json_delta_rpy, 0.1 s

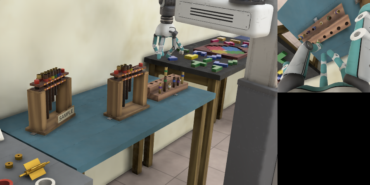R 621 -206 799, 0 1 -100, 96 28 0, 20, tips 0 -18 147, 111 -36 131, 11 15 146, -11 14 147, -113 -36 129. Base. Camera -609 1001 1223, 71 -61 -34, -64 -77 5

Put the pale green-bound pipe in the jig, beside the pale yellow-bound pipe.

{"arm": {"position": {"x": 2.7, "y": -8.5, "z": -12.2}, "rotation": {"roll": -0.3, "pitch": 0.2, "yaw": 1.1}}}
